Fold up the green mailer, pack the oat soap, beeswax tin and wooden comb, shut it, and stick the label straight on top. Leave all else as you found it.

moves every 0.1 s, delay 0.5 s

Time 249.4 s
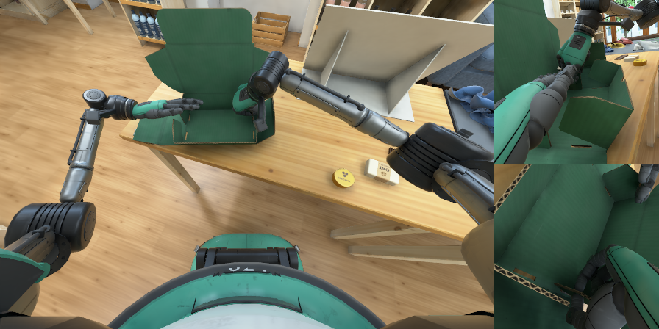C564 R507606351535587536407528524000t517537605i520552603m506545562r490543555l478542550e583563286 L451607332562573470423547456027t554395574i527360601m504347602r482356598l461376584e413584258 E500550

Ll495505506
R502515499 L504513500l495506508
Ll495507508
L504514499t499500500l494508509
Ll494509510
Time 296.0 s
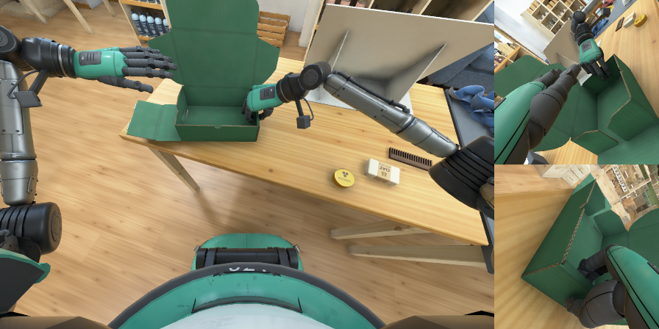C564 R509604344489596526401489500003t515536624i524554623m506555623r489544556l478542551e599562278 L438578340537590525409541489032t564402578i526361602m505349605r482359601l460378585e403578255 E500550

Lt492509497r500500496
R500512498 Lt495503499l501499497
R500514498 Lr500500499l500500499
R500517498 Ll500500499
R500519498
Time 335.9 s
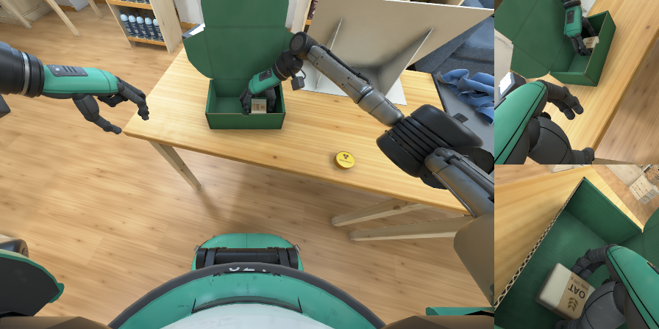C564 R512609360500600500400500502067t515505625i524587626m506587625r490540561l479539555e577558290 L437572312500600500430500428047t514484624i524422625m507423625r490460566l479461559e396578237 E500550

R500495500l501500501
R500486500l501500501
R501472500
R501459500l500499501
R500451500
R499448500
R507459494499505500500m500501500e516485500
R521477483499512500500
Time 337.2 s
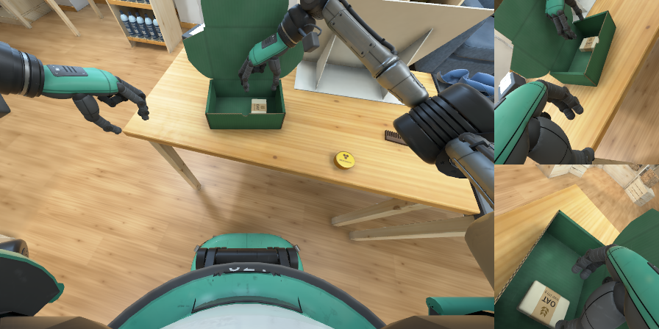C564 R513585360500600501400500504067t515506625i524588626m506587625r490540566l478539560e581550293 L437572312500600500430501428047t514484624i524422625m507423625r490460566l479461559e396578237 E500550

R536498470499520500500m500501500
R537498470499520500500t500498500i500502500m500501500
R536499470499520500500t500499500m500501500
R535499470500520500500t500499500m500502500
R535499470500520500500t500499500m500501500
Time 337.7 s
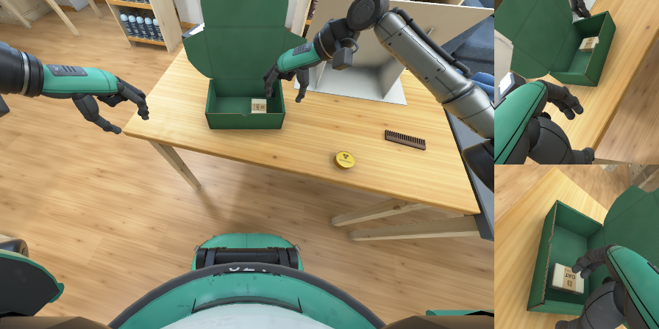C564 R530583345500600501407500537068t515505625i524588626m507589625r490540566l478539560e606552276 L437572312500600500430501428047t514484624i524422625m507423625r490460566l479461559e396578237 E500550

R536501470499520500500i500501500m500501500
R536504470499520500500t500499500m500501500
R535510471499515500500
R533519472500508500500
R533529473
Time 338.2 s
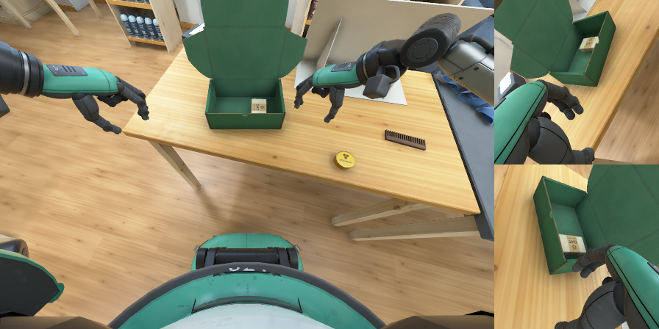C564 R550582329500600501428500570072t515504625i524590626m507590625r490540566l478539560e627541249 L437572312500600500430501428047t514484624i524422625m507423625r490460566l479461559e396578237 E500550

R532535473e497470472
R526529478
R514515489
hold
R499500500499500500500
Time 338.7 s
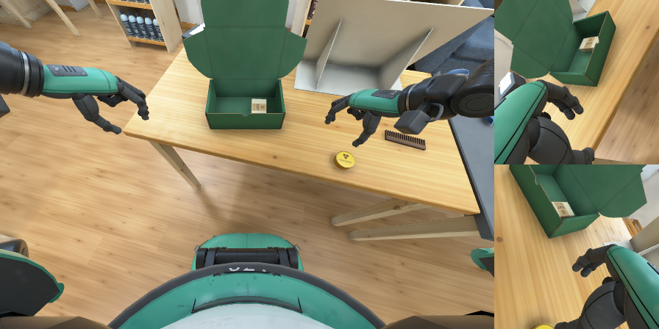C564 R566587316500600500447500585073t515503625i524591626m507591625r490540566l478539560e631523231 L437572312500600500430501428047t514484624i524422625m507423625r490460566l479461559e396578238 E500550

hold
hold
R500510500
R499520500
R499525499
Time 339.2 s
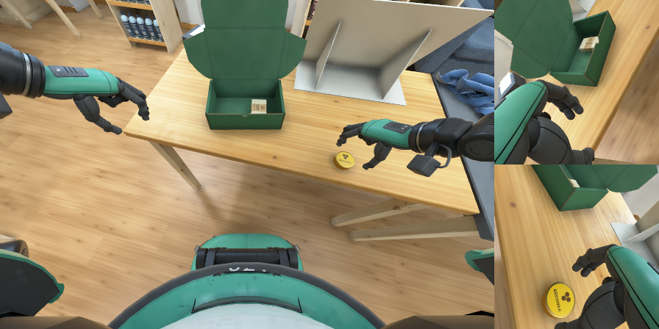C564 R576598308500600501448499585073t515503625i524591626m507591625r490540566l478539560e630515223 L437572312500600500430500428047t514484624i524422625m507423625r490460566l479461559e396578238 E500550

R499522499
R499518499
R500513500
R500507500
R500503500
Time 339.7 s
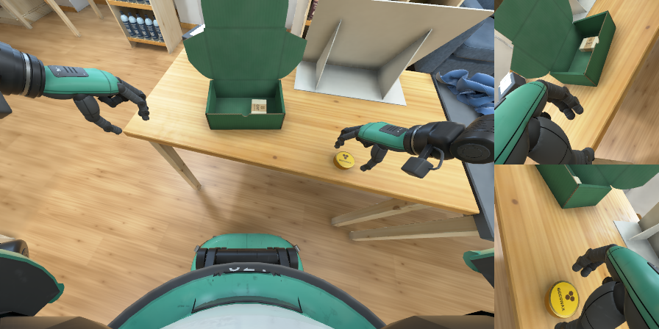C564 R576602308500600500448500585073t515503625i524591626m507591625r490540566l478539560e631517224 L437572312500600500430501428047t514484624i524422625m507423625r490460566l479461559e396578238 E500550

hold
hold
hold
Rt500503500i500497500m500495500
hold
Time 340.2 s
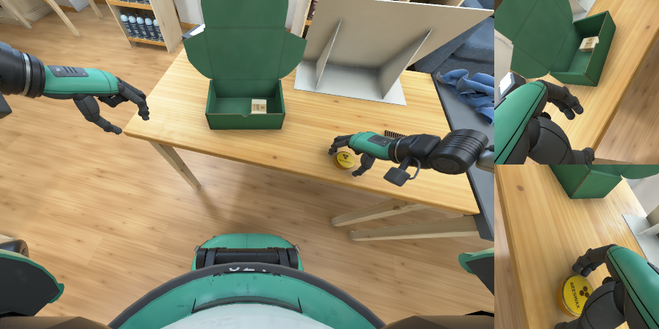C564 R576610307500600500448500585073t515503625i524591626m507591625r490540566l478539560e631521227 L437572312500600500430500428047t514484624i524422625m507423625r490460566l479461559e396578237 E500550

Rt500503500i500497500m500495500
Rt500503500i500497500m500495500
Rt500503500i500496500m500495500
Rt500503500m500495500
Rt500503500i500496500m500495500
Rt500503500i500496500m500495500
Rt500503500i500496500m500495500
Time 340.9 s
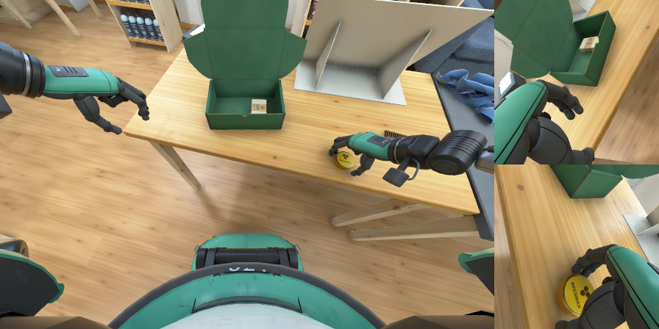C564 R576610307500600500448500585067t515505625i524588626m507586625r490540566l478539560e631521227 L437572312500600500430500428047t514484624i524422625m507423625r490460566l479461559e396578237 E500550

Rt500504500i500495500m500495500
Rt500499500i500495500m500500499
Ri500495500m500501500
Ri500494500
Ri500494500
Ri500494500
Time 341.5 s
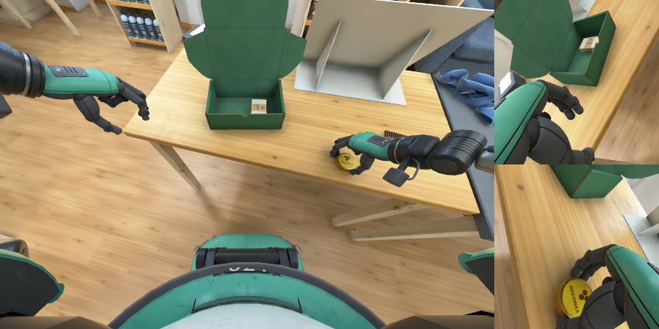C564 R576610307500600500448500585056t515509625i524582626m507579626r490540566l478539560e631521227 L437572312500600500430500428047t514484624i524422625m507423625r490460566l479461559e396578237 E500550

Rt500505499i499497499m500497499l501500499
Rt501516499i499495499m500493499r500501498l501501498
Rt502525497i499491497m499489497r500500497l501500497
Rt502524497i499489497l501500497
Rt501525496i499486497m499487497r500500497l501500497
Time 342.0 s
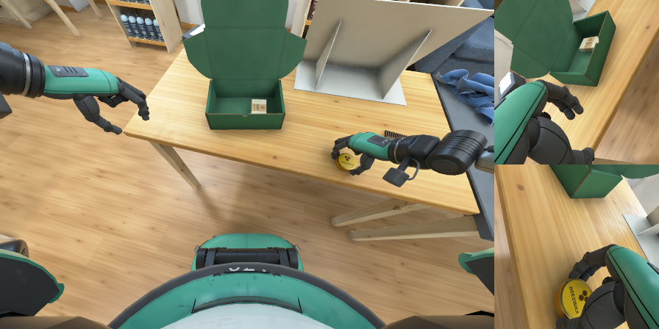C564 R576610307500600500448500585054t515508625i524574626m507579626r490540566l478539560e631521227 L437572312500600500430500428047t514484624i524422625m507423625r490460566l479461559e396578237 E500550

Rm500487497r500500497
Rl500500498
Rr500500497l500500498
R500497500
R500488499r500501497l500501498
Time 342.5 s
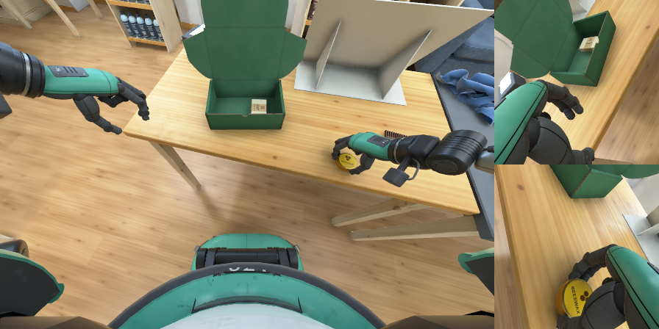C564 R576610307500600500448500585048t515512624i524572625m506577625r490540563l479539557e631521227 L437572312500600500430500428047t514484624i524422625m507423625r490460566l479461559e396578237 E500550

R497476500
R488466506
R478461513r500501498l500501498
R471460518
R467462520
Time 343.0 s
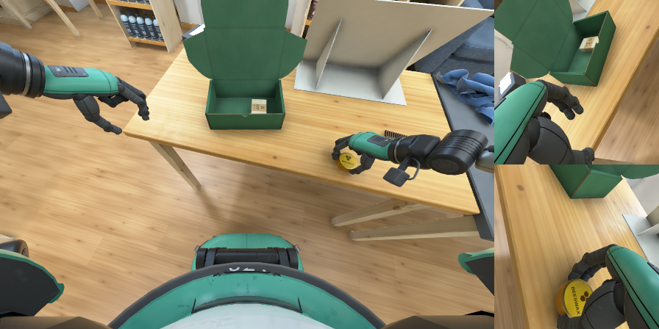C564 R576608307500600500448500585048t515511624i525571625m506577625r490540559l479540553e631520226 L437572312500600500430500428047t514484624i524422625m507423625r490460566l479461559e396578237 E500550

R462470522500502500500r499502499l500501499
R459480524500505500500
R455490527500507500500
R452496528500508500500e476550558
R450499529501508500500
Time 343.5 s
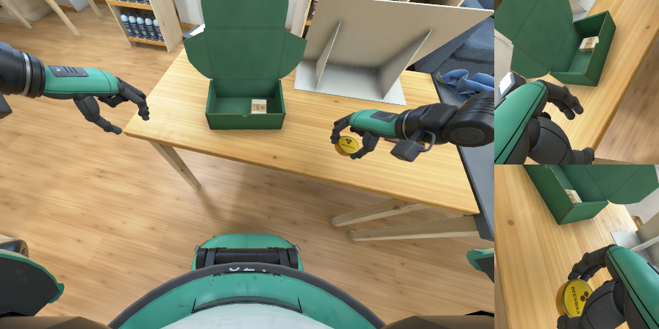C564 R567592312500600500448500585048t515511624i525571625m506577625r490541556l478541551e631521228 L437572312500600500430500428047t514484624i524422625m507423625r490460566l479461559e396578237 E500550

R450500529501508500500
R450501528501508500500
R450501528501508500500
R450501529501508500500
R451501529501508500500e450508540
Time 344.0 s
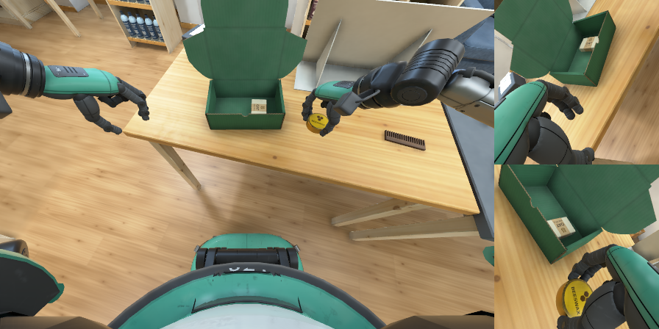C564 R542585327500600499457501590048t515511624i525571625m506577625r490543556l478542550e622548256 L437572312500600500430500428047t514484624i524422625m507423625r490460566l479461559e396578237 E500550

R451502529501508500500
R451501529501508500500
R451501529500508500500
R451502528500508500500
R453503527501508500500
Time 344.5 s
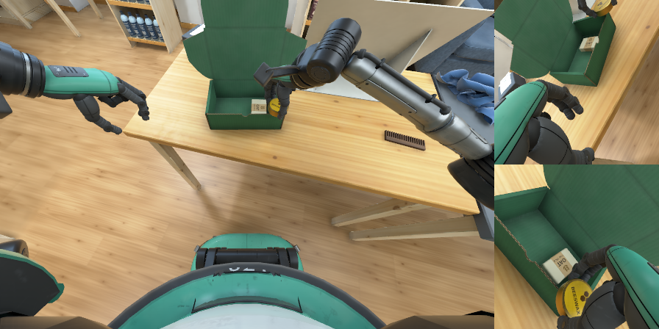C564 R520585340500600499469500595048t515511624i525571625m506577625r490543556l478542550e603558276 L437572312500600500430500428047t514484624i524422625m507423625r490460566l479461559e396578237 E500550

R457507525502507500500
R470517519501505500500e466496506
R484528511501502500500
R496537505
R500540501
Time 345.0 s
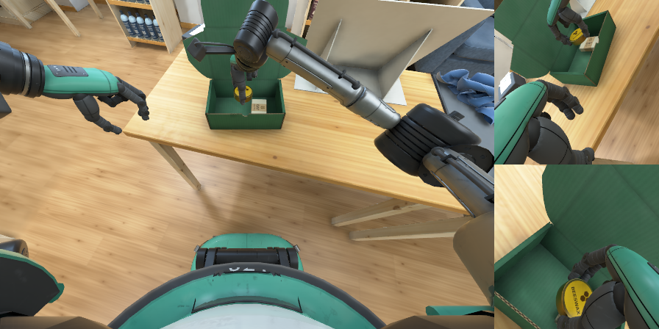C564 R495586354500600499483501599048t515511624i525571625m506577625r490543556l478542550e576558291 L437572312500600500430500428047t514484624i524422625m507423625r490460566l479461559e396578237 E500550

R501535500
R501528500
R500520500
R500516500t502519498i498491498m500491498
R500508500t501506500i499497500m500497500
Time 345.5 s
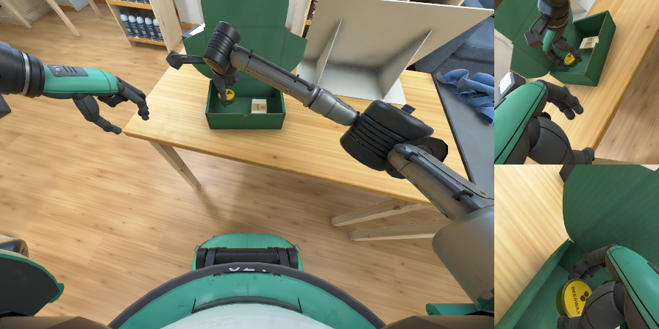C564 R484597360500600499489501599048t515511624i525571625m506577625r490543556l478542550e560558293 L437572312500600500430500428047t514484624i524422625m507423625r490460566l479461559e396578237 E500550

Rt500499500i500501500m500501500
Rt500499500m500501500
Rt500499500i500502500m500502500
Rt500498500i500502500m500502500
Rt500495500i500507500m500506500r500499501l500499501
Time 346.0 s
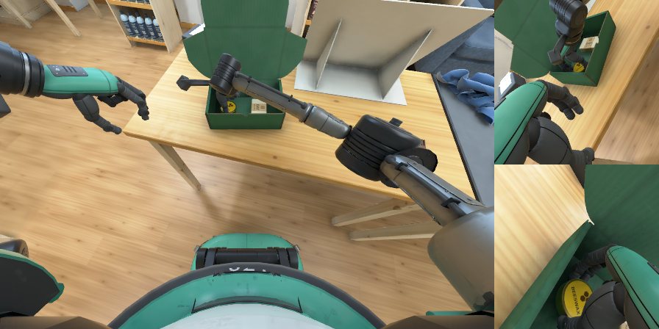C564 R484609360500600500489500599048t515511624i524572625m506577625r490543556l478542550e560563291 L437572312500600500430500428047t514484624i524422625m507423625r490460566l479461559e396578237 E500550

Rt500493500i500514500m500509500r500499502l501497503
Rt500496500m500507500r500498506l500499504
Rt500500499i499508500r500499505l501498504
Rt500503500l501499505
R500500499r500498503l501499504
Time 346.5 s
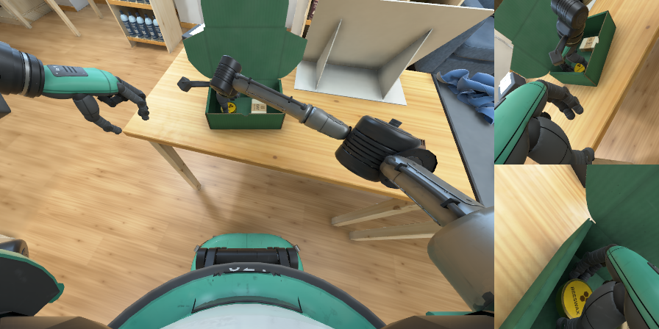C564 R484610360500600500488500599054t515508625i524575626m506580625r490543556l478542550e560564290 L437572312500600500430500428047t514484624i524422625m507423625r490460566l479461559e396578237 E500550

Rr500499503l500500503
Rr500499503l500500502
hold
Rr500500502
R500495500r500501501
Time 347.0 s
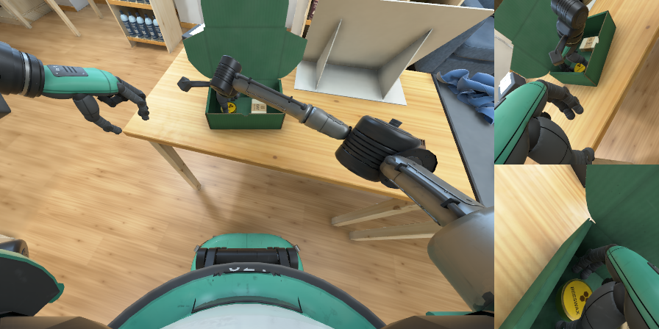C564 R484609360500600500488500599067t515505624i524588626m506587625r490541562l479539556e560564290 L437572312500600500430500428047t514484624i524422625m507423625r490460566l479461559e396578237 E500550

R500486500r500501501
R500472500e503488506
R500459500e503483509
R501450500e501480510
R500448500e499480509
R512459497500502500500
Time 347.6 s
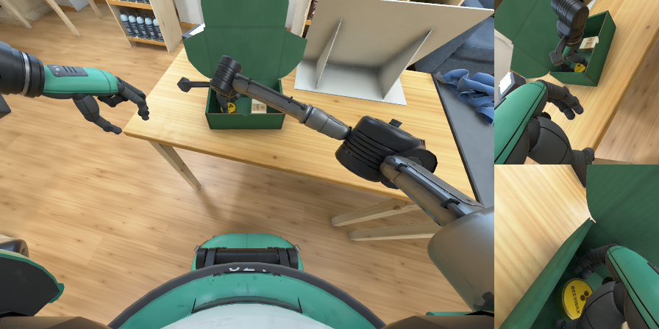C564 R484609360500600500488500599067t515506625i524588626m506587625r490540566l478539559e560564290 L437572312500600500430500428047t514484624i524422625m507423625r490460566l479461559e396578237 E500550

R532478493500504500500
R550494490499506500500t500502500m500499500
R556500488499506500500t500506500i500498500m500497500r500500499l501501499
R556500487499507500500t500501500i500501500m500499500r500500501l501500500e546504485
R555500487500507499500t500499500i500499500r500500501l500500501e545502483
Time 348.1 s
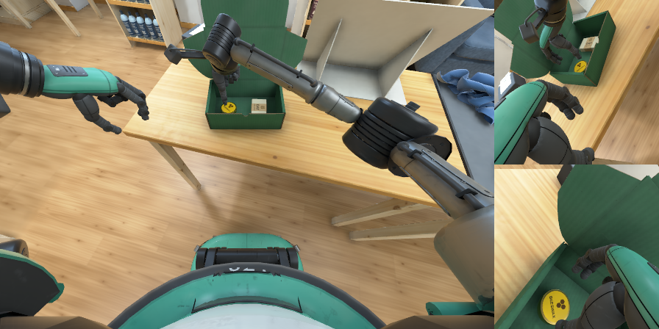C564 R484589360500600500488500599067t515506625i524588626m506587625r490540566l478539559e561556294 L437572312500600500430501428047t514484624i524422625m507423625r490460566l479461559e396578237 E500550

R555500488500507499500r500500501l500500501e543500481
R556501488499507500500 L500500500
R556500488499507500500
R556500488499507500500
R555499487499506499500t500502500m500499500
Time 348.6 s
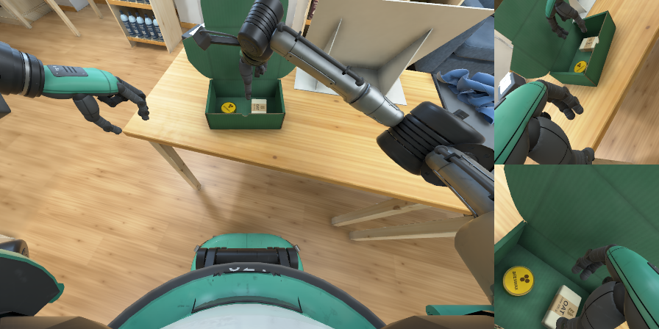C564 R505584356499600500497500600062t515509625i524587626m506585625r490540566l479539559e579557290 L437572312500600500430501428047t514484624i524422625m507423625r490460566l479461559e396578237 E500550

R555499488499506499500t500506500i500498500m500497500r500500498l500500499
R555499488499507500500t500501500i500500499m500499500r500500499l501500500e536486468
R555499488500507500500i500499500m500501500l501500500
R555499488500507500500m500501500r500500501l500500501
R555500487499506500500
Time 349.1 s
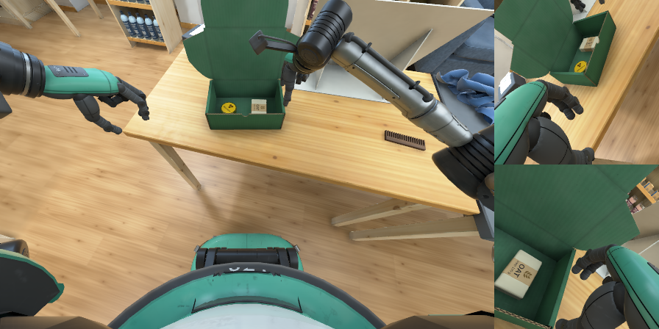C564 R533583350500600501510499600064t515507625i524587626m506586625r490540567l479539560e600558279 L437572312500600500430501428047t514484624i524422625m507423625r490460566l479461559e396578237 E500550

R555499488499507500500i500499500
R555499488500507499500
R554500488500507499500t500502500m500499500
R554501488500506500500t500501500
R553506488500505500500
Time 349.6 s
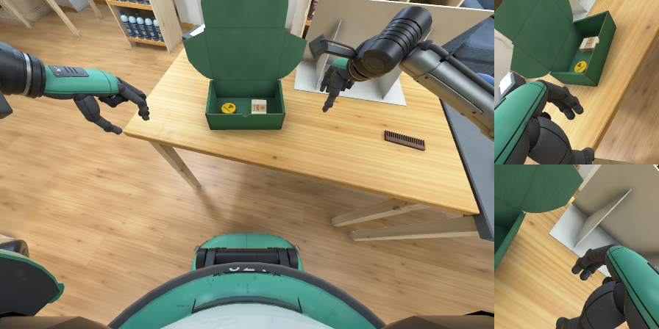C564 R561583344500600500521500598062t515509625i523586625m506585625r490540566l479539559e618551262 L437573312500600500430501428047t514484624i524422625m507423625r490460566l479461559e396578237 E500550

R552511488500503500500
R550518488t500499500
R549523489
R548526489
R549526489
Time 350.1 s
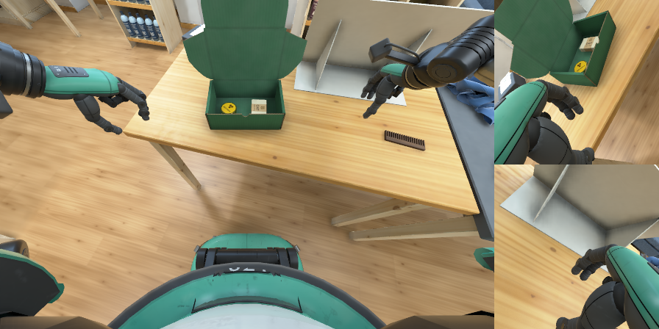C564 R588583338500600500532500595061t515509625i523585625m506585625r490540566l478539560e629538244 L437573312500600500430501428047t514484624i524422625m507423625r490460566l479461559e396578237 E500550

R539520491
R520510495
R505502499
hold
hold
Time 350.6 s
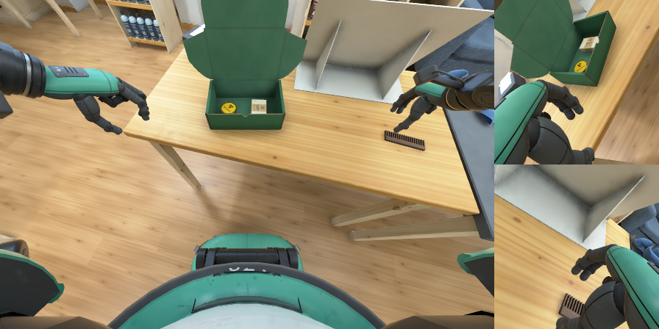C564 R613593333500600500534500594061t515509625i523585625m506585625r490540566l478539560e631523231 L437573312500600500430501428047t514484624i524422625m507423625r490460566l479461559e396578237 E500550

R499511501500501500500
R499522501
R499527501500502500500
R499523502
R500519501
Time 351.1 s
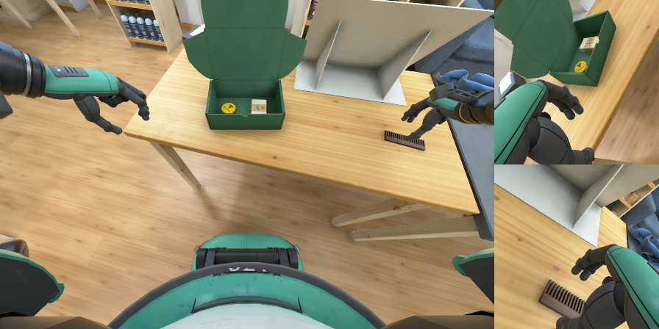C564 R624598331500600500535500594061t515509625i523585625m506585625r490540566l478539560e631520229 L437573312500600500430501428047t514484624i524422625m507423625r490460566l479461559e396578237 E500550

R500514500
R500507500
R499503500500500500500
hold
Rm500501500
